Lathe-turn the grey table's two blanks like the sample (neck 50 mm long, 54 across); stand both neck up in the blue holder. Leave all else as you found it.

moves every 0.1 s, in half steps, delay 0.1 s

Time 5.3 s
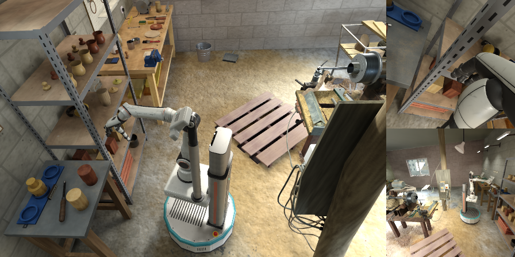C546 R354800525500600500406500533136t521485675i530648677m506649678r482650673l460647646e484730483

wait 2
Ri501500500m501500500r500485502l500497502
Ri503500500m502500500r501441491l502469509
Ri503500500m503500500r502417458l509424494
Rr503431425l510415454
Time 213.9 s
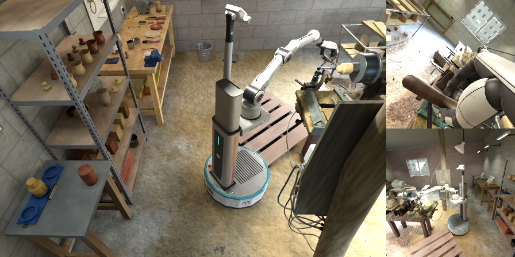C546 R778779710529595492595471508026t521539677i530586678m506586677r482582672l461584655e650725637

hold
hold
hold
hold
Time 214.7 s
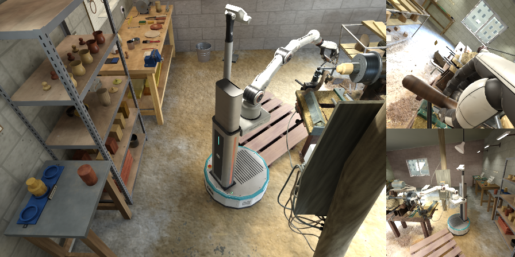C546 R778779710529595492595471508026t521539677i530586678m506586677r482582672l461584655e650724637

hold
hold
hold
hold
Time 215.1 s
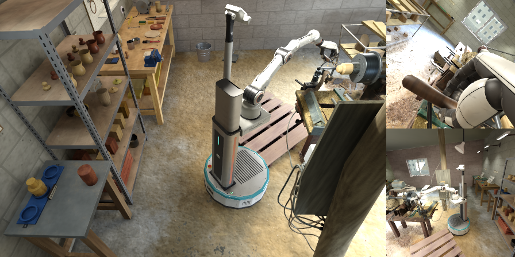C546 R778779710529595492595471508026t521539677i530586678m506586677r482582672l461584655e650724637

hold
hold
hold
hold
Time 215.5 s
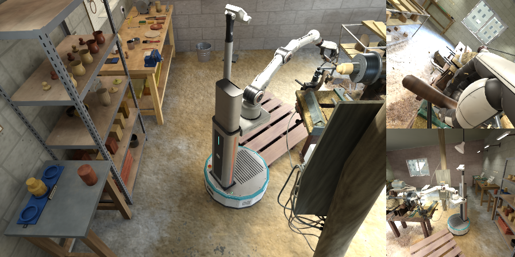C546 R778779710529595492595471508026t521539677i530586678m506586677r482582672l461584655e650724637

hold
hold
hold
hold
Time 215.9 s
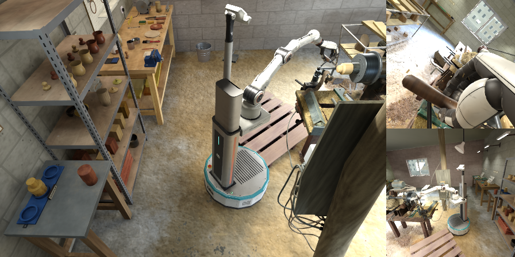C546 R778779710529595492595471508026t521539677i530586678m506586677r482582672l461584655e650724637

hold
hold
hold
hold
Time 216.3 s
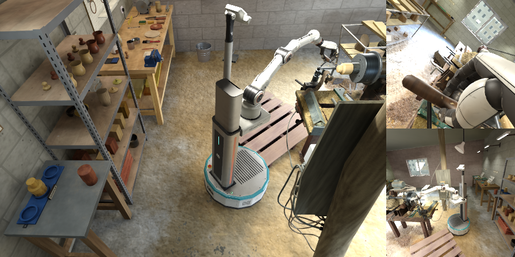C546 R778779710529595492595471508026t521539677i530586678m506586677r482582672l461584655e650724637

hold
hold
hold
R502498486
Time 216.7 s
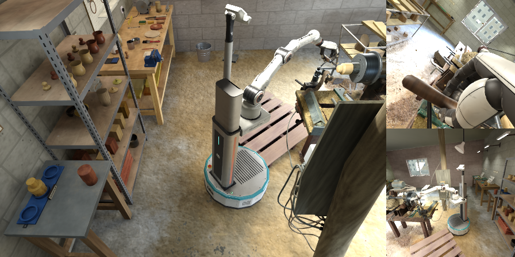C546 R778779710529595492595471508026t521539677i530586678m506586677r482582672l461584655e650724637

hold
hold
hold
hold
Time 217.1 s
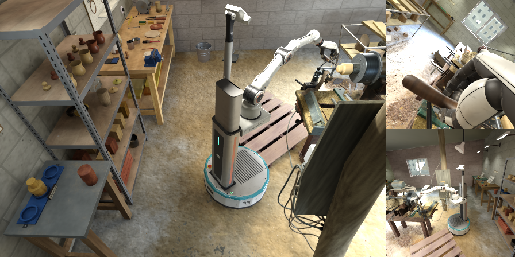C546 R778779710529595492595471508026t521539677i530586678m506586677r482582672l461584655e650724637

hold
hold
hold
hold
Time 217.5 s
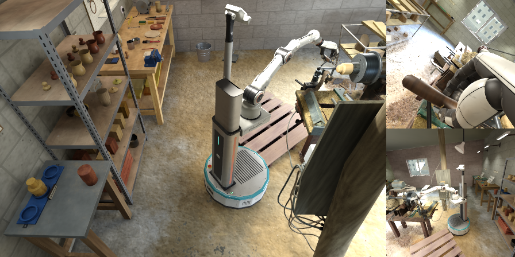C546 R778779709529595492595471508026t521539677i530586678m506586677r482582672l461584655e650724637

hold
hold
hold
hold
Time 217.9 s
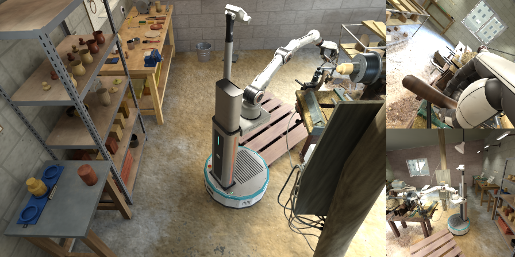C546 R778779709529595492595471508026t521539677i530586678m506586677r482582672l461584655e650724637

hold
hold
hold
hold
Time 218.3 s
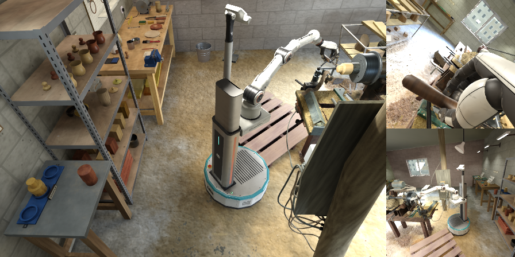C546 R778779709529595492595471508026t521539677i530586678m506586677r482582672l461584655e650724637

hold
Rt491527491i500486495r501496498
hold
hold
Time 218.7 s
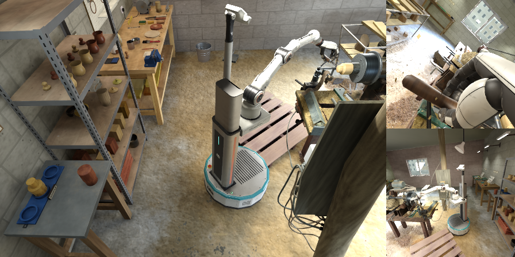C546 R778778709529595492595471507026t521538677i531586678m506586677r483582672l461584655e650724637

hold
hold
Ri499487496r500497499
hold
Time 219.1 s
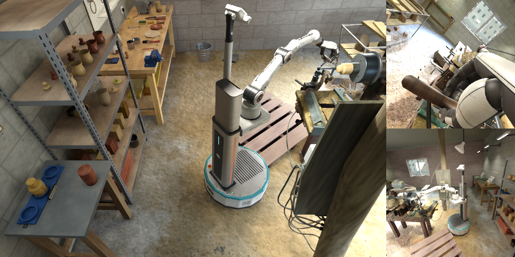C546 R778779709529595492595471507026t521538677i531586678m506585677r483582672l461584655e650724637

hold
hold
hold
hold
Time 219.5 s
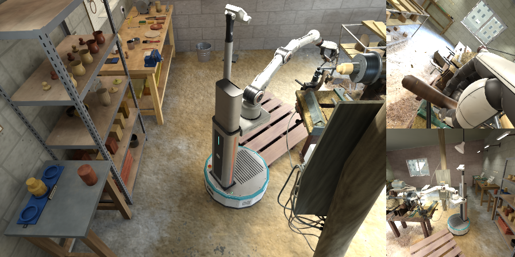C546 R778779709529595492595471507026t521538677i531586678m506586677r482582672l461584655e650724637

hold
hold
hold
hold
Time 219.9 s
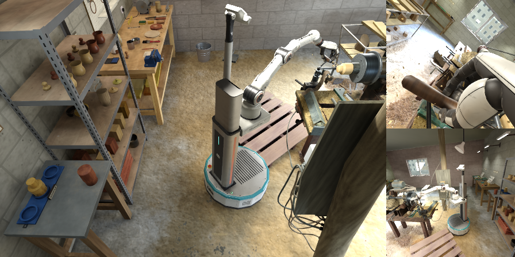C546 R778778709530595492595471507026t521538677i531586678m506586677r482582672l461584655e650724637

hold
hold
Rt493527491
hold
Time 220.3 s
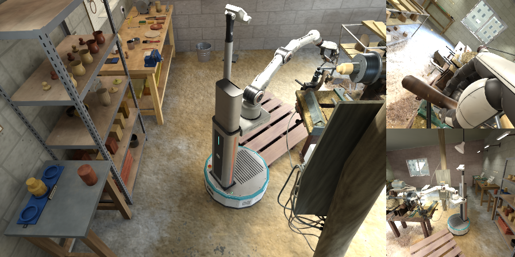C546 R778779709529595492596471507026t520538676i531586678m506586677r482582672l461584655e650724637

hold
hold
hold
hold
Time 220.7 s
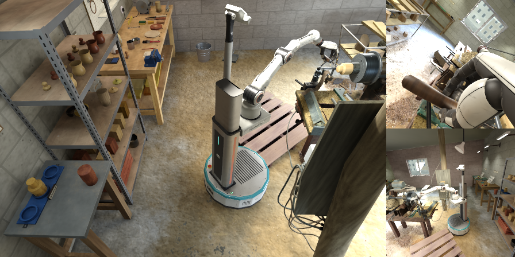C546 R778779709529595492595471507026t521538676i531586678m506586677r482582672l461584655e650724637

hold
R502498486
Rt494527491
R502498486500502500500
